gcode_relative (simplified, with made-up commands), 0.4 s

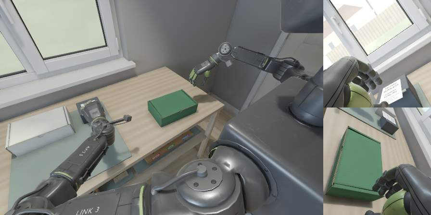R 487 -292 937, 2 2 -100, 47 88 3, 36, tips 15 21 124, 21 72 125, 4 73 125, -12 73 122, -27 76 109. L 610 262 925, 69 -6 -72, -72 -1 -69, 32, tips 15 -24 124, 21 -70 125, 4 -70 126, -13 -71 121, -27 -72 109. Base. Camera 30 326 1425, 58 -45 -68, -59 -80 2

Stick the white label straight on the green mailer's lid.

T1 G91 G1 X18.9 Y-21.8 Z-0.5 A-1.7 B0.0 C13.9 S36.3
T2 G91 G1 X5.5 Y10.1 Z1.2 A2.3 B-0.6 C-0.6 S31.9
